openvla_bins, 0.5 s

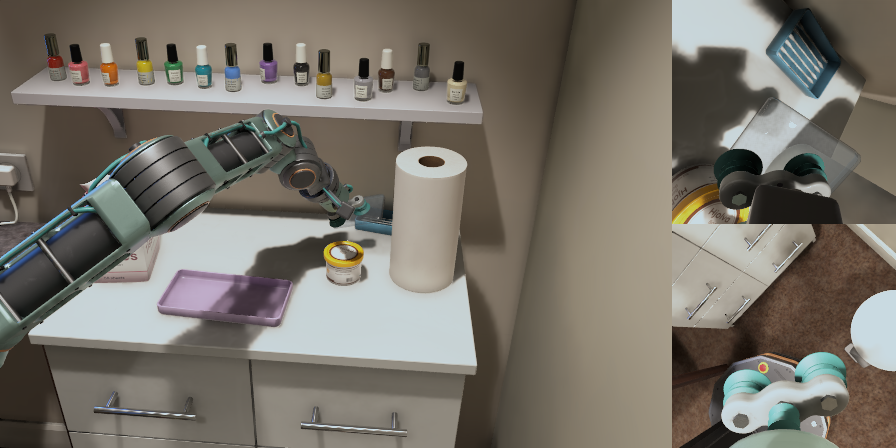R -80 328 566, 4 51 86, 82 48 -32, 40. L 31 -17 1214, 49 42 76, 81 -55 -22, 0. Camera 701, 1 -85 -52

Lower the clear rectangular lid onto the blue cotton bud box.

128 128 128 128 128 128 255 162 115 169 155 160 131 0
